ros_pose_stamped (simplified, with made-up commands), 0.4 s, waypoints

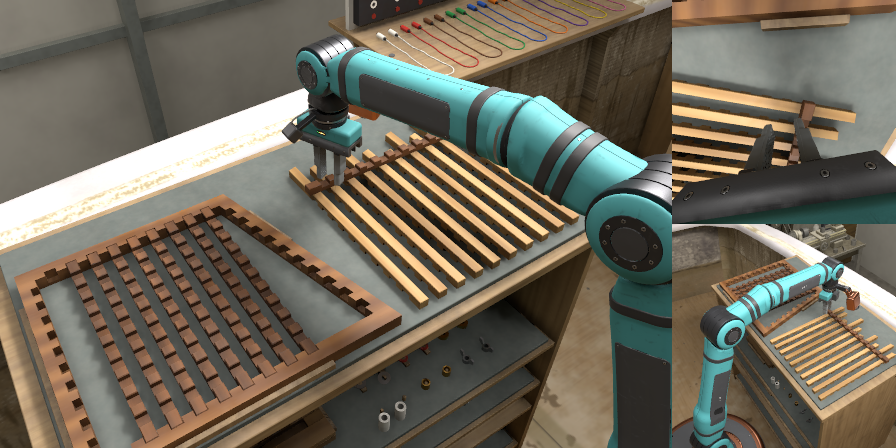R 726 297 85, 0 1 -100, 79 61 0, 28. Camera -143 564 788, 70 -22 -67, -32 -95 -2
pose: {position: {x: 0.7260, y: 0.2967, z: 0.0855}, orientation: {x: -0.440, y: -0.898, z: -0.003, w: 0.003}}
gripper: {position: 0.0285}

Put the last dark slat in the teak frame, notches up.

pose: {position: {x: 0.7977, y: 0.1483, z: 0.0772}, orientation: {x: -0.608, y: -0.794, z: 0.000, w: -0.001}}
